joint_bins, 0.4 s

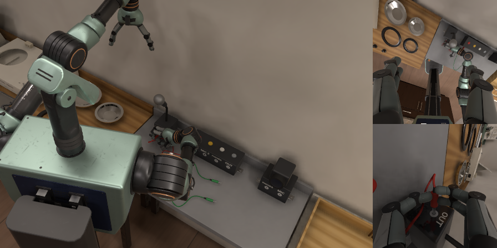R joints 25 2 55 58 -66 -92, 614 -79 39, 32 76 -57, 13 56 82, 6, tips 0 -13 129, 12 9 130, -12 11 131. L joints 111 -21 3 8 -113 113, 623 10 535, 0 0 -100, 0 -100 0, 126, tips 0 75 145, 12 -74 147, -12 -74 147. Torso joints 870. Base. Camera -461 -329 1327, 68 7 -73, 17 -98 7

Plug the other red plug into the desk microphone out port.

129 128 127 128 128 128 0 128 128 128 128 128 128 128 128 128 128 128 128 128 128 128 255 128 128 128 128 128 128 128 128 128 128 128 128 128
